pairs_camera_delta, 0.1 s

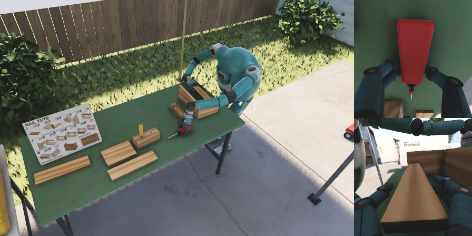R 205 -245 2170, 51 61 -61, -86 32 -40, 82, tips 0 -50 146, 12 49 147, -12 49 146. L 49 100 1856, -21 78 58, 56 59 -59, 35, tips 0 26 145, 12 -26 146, -12 -26 146. Base. Camera 1359, 5 -73 -68

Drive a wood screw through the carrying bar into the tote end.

R: position x=+0 y=+0 z=+0 grip=-1 index index_x=+0 index_y=+0 index_z=+0 middle middle_x=+0 middle_y=+1 middle_z=+0 | L: position x=+1 y=-15 z=-12 grip=-14 thumb thumb_x=+0 thumb_y=-39 thumb_z=-21 index index_x=+0 index_y=+32 index_z=-13 middle middle_x=+0 middle_y=+32 middle_z=-13 | base forward=+0 left=+0 turn_left=+0.0
